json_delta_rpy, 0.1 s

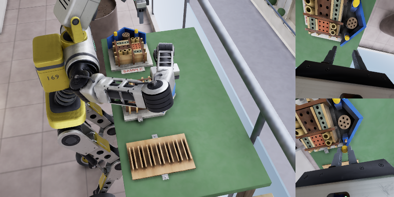R 365 -152 127, 0 -1 -100, 100 -5 0, 18. L 381 330 171, 1 0 -100, 6 100 0, 49. Base. Camera 72 -1050 1112, 16 65 -74, 97 -25 -2

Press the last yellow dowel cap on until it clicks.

{"right": {"position": {"x": 1.3, "y": 2.9, "z": -3.5}, "grip": 0.00}}
